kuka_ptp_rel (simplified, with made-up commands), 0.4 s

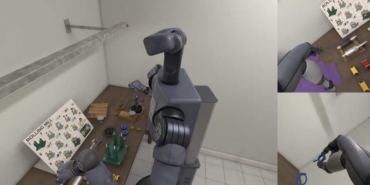R joints -49 6 45 118 44 11 -30, 252 -590 241, 53 -68 -51, 62 -10 78, 7, tips 15 31 125, 15 64 126, 6 44 67, -9 41 60, -21 41 54. L joints 16 42 -10 131 43 -92 19, 455 239 289, 0 0 -100, -95 30 0, 96, tips 15 12 123, 21 -106 124, 4 -106 125, -13 -107 122, -28 -104 102. Torso joints 844. Base. Camera 190 622 981, -1 -84 -55, -100 0 1

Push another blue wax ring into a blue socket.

R: PTP_REL {A1 -10.31, A2 -5.11, A3 -8.22, A4 -2.90, A5 -2.22, A6 22.73, A7 2.41}
R: GRIP(0.0)
L: PTP_REL {A1 0.07, A2 -0.03, A3 -0.06, A4 -0.03, A5 -0.02, A6 -0.04, A7 0.01}
